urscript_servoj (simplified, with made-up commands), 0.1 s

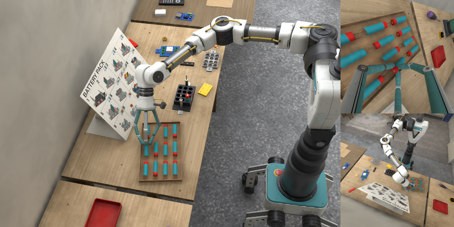R joints 90 16 -91 67 117 -58 1, 705 130 838, -5 64 -76, 77 51 38, 12, tips 0 -15 199, 7 4 197, -11 9 199. Torso joints 278. Base. Camera 380 973 2176, 15 -60 -79, -98 -17 -6
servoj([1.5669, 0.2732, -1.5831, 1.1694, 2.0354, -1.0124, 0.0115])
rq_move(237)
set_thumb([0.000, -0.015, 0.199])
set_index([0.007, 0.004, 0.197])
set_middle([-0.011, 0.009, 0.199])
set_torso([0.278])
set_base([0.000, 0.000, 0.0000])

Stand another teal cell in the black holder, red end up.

servoj([1.6484, 0.3117, -1.5859, 1.2463, 2.0465, -1.0392, 0.0323])
rq_move(255)
set_thumb([0.000, -0.008, 0.197])
set_index([0.009, 0.006, 0.198])
set_middle([-0.003, 0.000, 0.195])
set_base([0.000, 0.000, -0.0001])
